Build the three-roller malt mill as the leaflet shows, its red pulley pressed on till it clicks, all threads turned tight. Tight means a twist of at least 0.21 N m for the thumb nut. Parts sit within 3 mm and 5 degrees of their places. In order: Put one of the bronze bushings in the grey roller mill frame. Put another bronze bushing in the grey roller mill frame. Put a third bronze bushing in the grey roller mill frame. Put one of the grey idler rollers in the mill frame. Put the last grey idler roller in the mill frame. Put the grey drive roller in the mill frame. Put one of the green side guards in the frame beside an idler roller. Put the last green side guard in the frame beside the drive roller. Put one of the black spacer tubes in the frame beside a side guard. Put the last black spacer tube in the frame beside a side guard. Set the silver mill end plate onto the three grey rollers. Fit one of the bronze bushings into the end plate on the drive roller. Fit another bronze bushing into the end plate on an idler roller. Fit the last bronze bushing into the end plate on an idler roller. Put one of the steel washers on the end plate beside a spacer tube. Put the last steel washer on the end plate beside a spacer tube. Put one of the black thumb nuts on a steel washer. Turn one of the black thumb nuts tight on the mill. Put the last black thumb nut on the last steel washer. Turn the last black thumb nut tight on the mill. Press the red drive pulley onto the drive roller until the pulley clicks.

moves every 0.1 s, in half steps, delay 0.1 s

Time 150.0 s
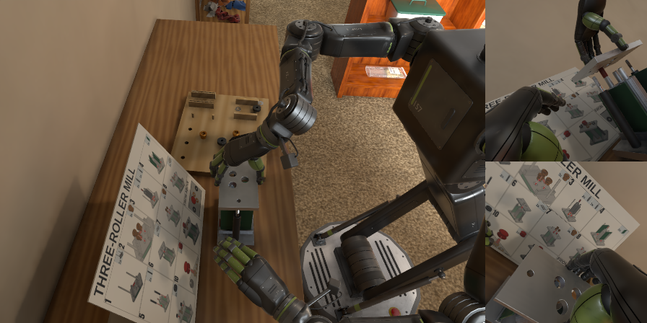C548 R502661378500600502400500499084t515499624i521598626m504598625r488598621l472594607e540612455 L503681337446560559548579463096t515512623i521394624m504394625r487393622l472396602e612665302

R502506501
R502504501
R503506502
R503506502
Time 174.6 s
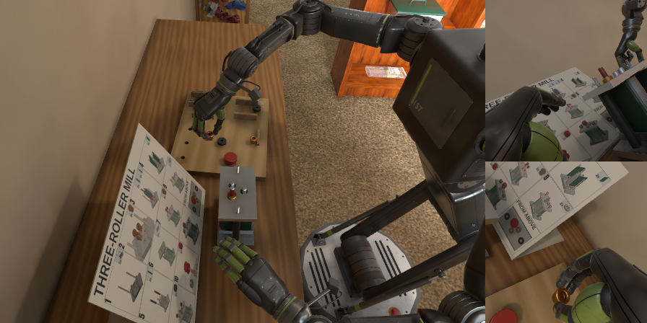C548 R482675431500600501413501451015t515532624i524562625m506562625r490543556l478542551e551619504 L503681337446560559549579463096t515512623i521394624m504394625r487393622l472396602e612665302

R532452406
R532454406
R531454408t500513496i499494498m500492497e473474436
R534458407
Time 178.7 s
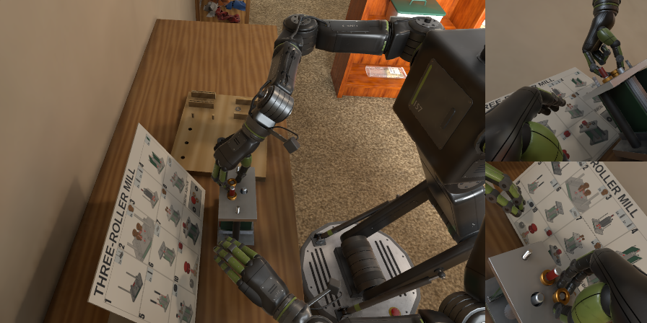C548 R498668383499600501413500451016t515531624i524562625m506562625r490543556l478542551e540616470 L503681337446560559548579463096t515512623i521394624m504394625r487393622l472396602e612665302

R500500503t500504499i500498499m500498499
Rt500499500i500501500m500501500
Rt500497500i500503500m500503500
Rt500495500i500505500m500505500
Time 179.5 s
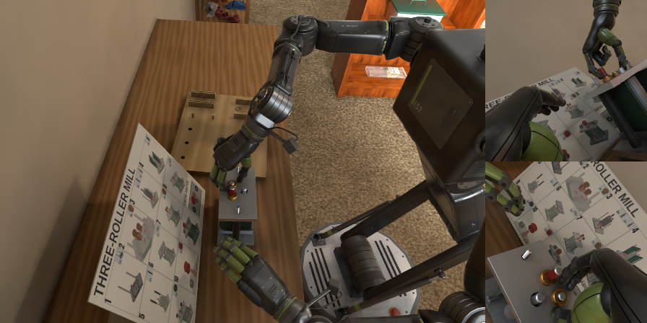C548 R498669383499600501413500451028t515525624i524569625m506569625r490541559l478540553e540616470 L503681337446560559548579463096t515512623i521394624m504394625r487393622l472396602e612665302

Rr500500503l500500502
Rr500500502l500500502
Rt500502500m500498499r500500502l500500502
Rt501508499i499497500m500496499r500499500l501500501
R503494502t501514497i499494499m500493498r500500497l501500498
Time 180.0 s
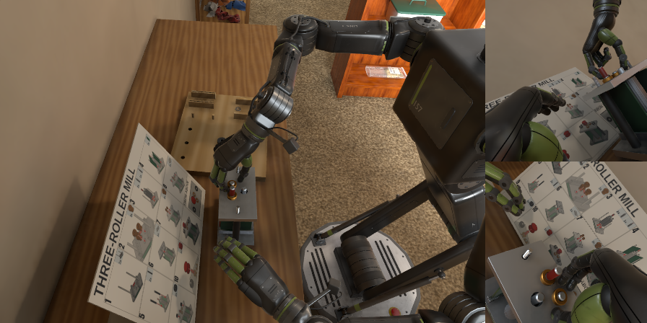C548 R498669384499600501413500451029t515524624i524569625m506568625r490541565l479539558e540616470 L503681337446560559548579463096t515512623i521394624m504394625r487393622l472396602e612665302

R503476502t501514497i499494499
R502456504499498502500t499490502i500507501m500508501r500500502l500500502
R507446521499492502500t499485503r500500502l500500502
R514450541500484500500
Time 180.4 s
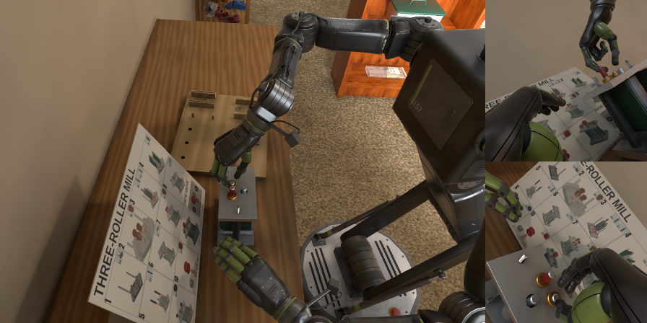C548 R498663384499600500414499450023t515530623i523568625m506567625r490540564l479539558e540614471 L503681337446560559548579463096t515512623i521394624m504394625r487393622l472396602e612665302

R517472563500476500500t500495500r500500502l500500501e513486568
R520502579501468498500e522498586
R521520584501466498500
R521526584500466497500
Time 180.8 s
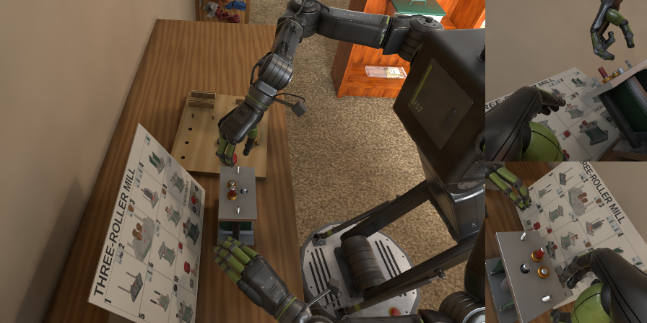C548 R502659398499600501425500434037t515521624i523573626m506573625r490540566l479539559e543611485 L503681337446560559548579463096t515512623i521394624m504394625r487393622l472396602e612665302

R522526583498466499500
R523528584500466500500
R523530584501464498500
R522530583501464498500
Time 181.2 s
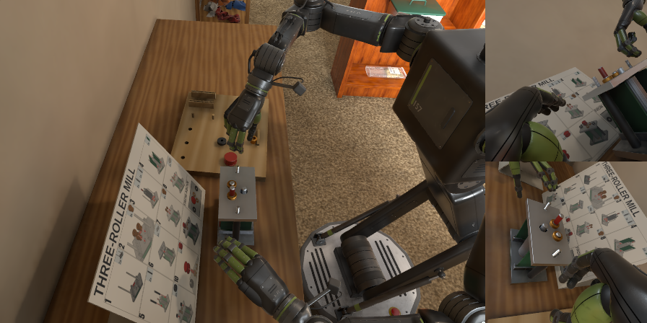C548 R506666417499600500445500416037t515521624i523573626m506573625r490540566l479539560e551616504 L503681337446560559548579463096t515512623i521394624m504394625r487393622l472396602e612665302

R522530583500466500500
R522530583500466500500
R522534583501464498500
R522538583501464498500e535512533
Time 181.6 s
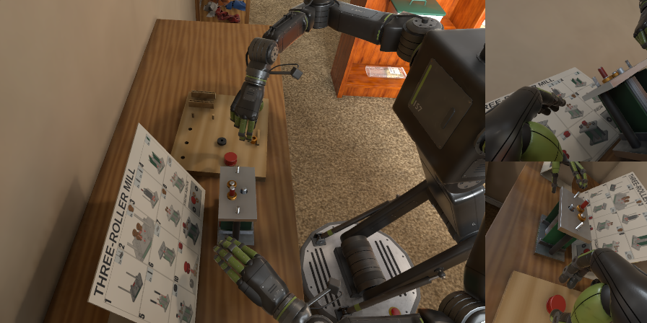C548 R511673435499600500469500405037t515521624i523573626m506573625r490540566l479539560e561620517 L503681338446560559548579463096t515512623i521394624m504394625r487393622l472396602e612665302

R522546580501466498500e532512527
R519550570500470500500e527516521
R514550544500480500500e514520508
R507540518e501514498
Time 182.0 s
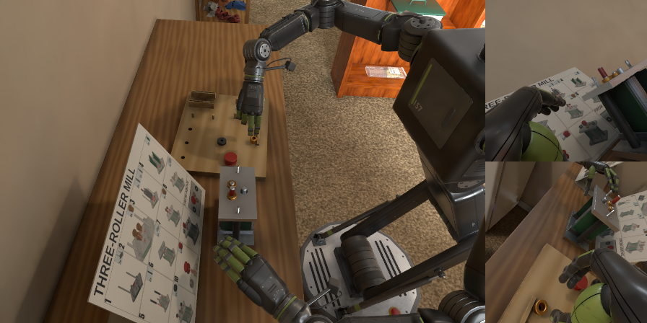C548 R515683451500600500492500400037t515521624i523573626m506573625r490540566l479539560e568623524 L503681338446560559549579463096t515512623i521394624m504394625r487393622l472396602e612665302

R502524504
R502506501
hold
hold
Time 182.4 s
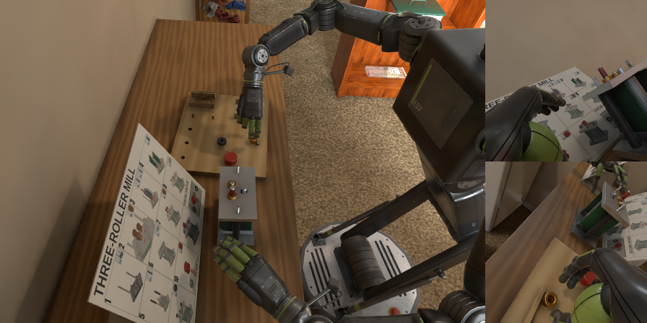C548 R515688452500600500493500400037t515521624i523573626m506573625r490540566l479539560e569625524 L503681338446560559548579463096t515512623i521394624m504394625r487393622l472396602e612665302

hold
hold
R501498498500498500500
hold
hold
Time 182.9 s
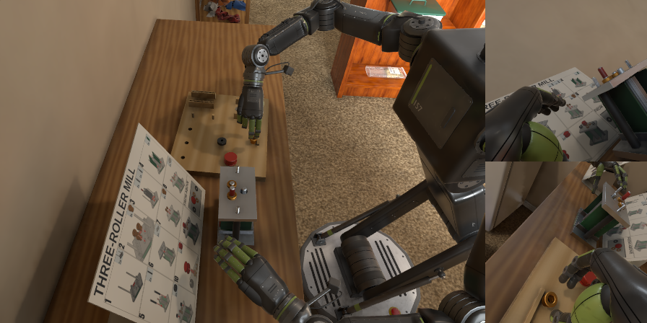C548 R515688452500600500494500400037t515521624i523573626m506573625r490540566l479539560e569625524 L503681338446560559548579463096t515512623i521394624m504394625r487393622l472396602e612665302

hold
R504520498
R504538498
R504540498
R503530500
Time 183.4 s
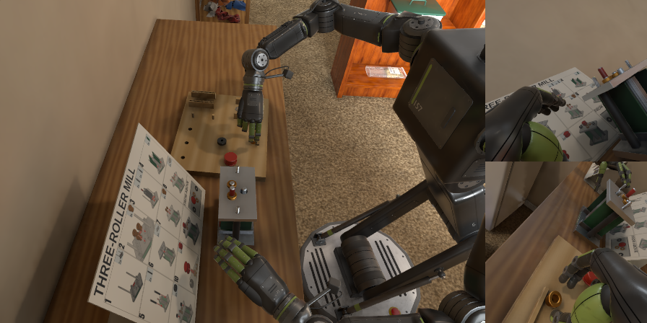C548 R515692452500600500494500400037t515521624i523573626m506573625r490540566l479539560e569627523 L503681338446560559548579463096t515512623i521394624m504394625r487393622l472396602e612665302

R502516501
hold
R503498500
Rt500506500i500493500m500494500
Rt500512500i500487500m500488500
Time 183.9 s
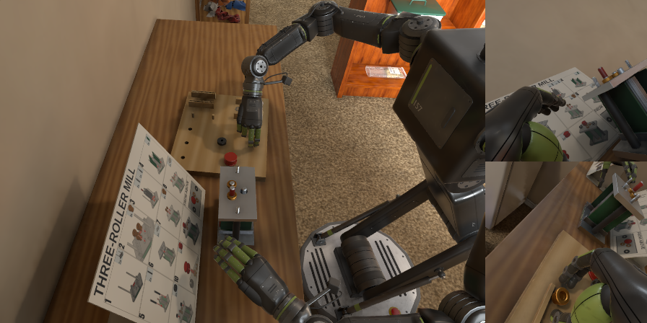C548 R515697452500600500494500400037t515521624i523573626m506573625r490540566l479539560e568628522 L503681338446560559548579463096t515512623i521394624m504394625r487393622l472396602e612665302

Rt500504500i500497500m500498500
Rt501515496i499493497m500493497r500500498l500500498
Rt500503499i500496499m500497499r499500500l500499500
Rt502516495i499488497m499490497r500500498l500500499
